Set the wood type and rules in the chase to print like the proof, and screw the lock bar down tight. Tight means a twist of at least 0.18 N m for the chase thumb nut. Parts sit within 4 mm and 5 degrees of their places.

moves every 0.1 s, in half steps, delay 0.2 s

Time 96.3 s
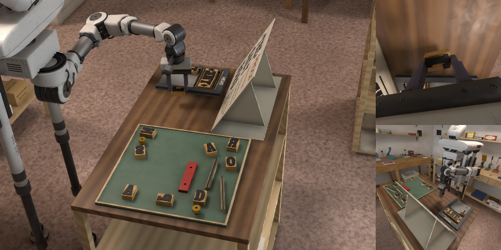C538 R478790682500600499400500507049e402744728

R531514634504520498500
R526516610504516498500
R521514581502512499500
R514510547502508499500
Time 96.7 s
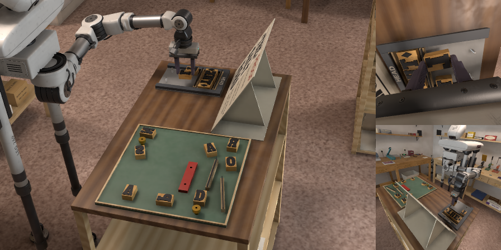C538 R485792712500600499403500523049e398747730

R508506521
R504504507
hold
hold
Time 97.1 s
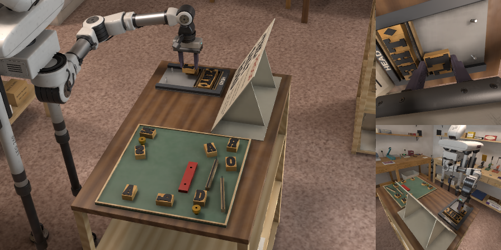C538 R488795724500600500404500529049e399749730

hold
R501504497
R500508496
R501516497
R500520500
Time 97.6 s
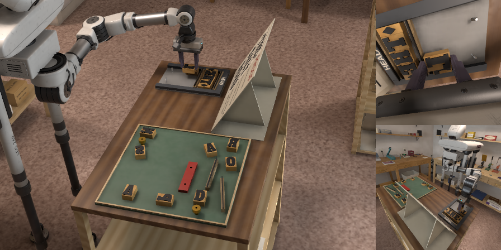C538 R488795725500600500404500529049e399749730

R500522500
R500520500500502500500
R501516502
R499514503
